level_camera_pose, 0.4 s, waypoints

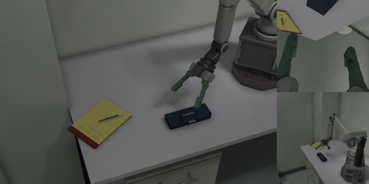R 153 974 958, -53 72 -44, 63 0 -77, 100. Camera 1125, -1 70 71, 100 2 0
R538743490447572456563500423100

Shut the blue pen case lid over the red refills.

done
